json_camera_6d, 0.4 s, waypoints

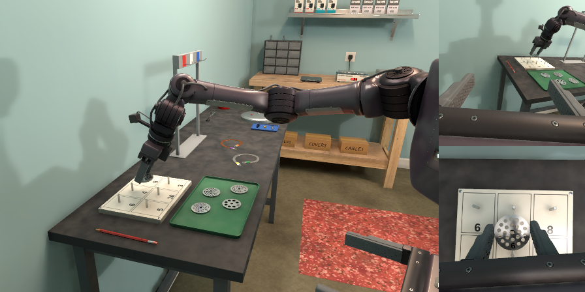R -222 81 937, -44 81 39, 16 -36 92, 53. L 164 161 432, -80 -16 58, 59 -34 73, 110. Camera 495, 2 -93 -36
{"right": {"position": [-0.222, 0.081, 0.937], "rotation": [-0.884, -0.467, -0.023, 0.164, -0.356, 0.920], "gripper": 0.053}, "left": {"position": [0.164, 0.161, 0.432], "rotation": [-0.080, -0.928, -0.364, 0.592, -0.338, 0.732], "gripper": 0.110}}

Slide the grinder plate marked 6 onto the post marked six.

{"right": {"position": [-0.280, 0.105, 0.890], "rotation": [-0.890, -0.443, -0.105, 0.067, -0.357, 0.932], "gripper": 0.043}, "left": {"position": [0.165, 0.161, 0.432], "rotation": [-0.078, -0.928, -0.365, 0.593, -0.338, 0.731], "gripper": 0.110}}
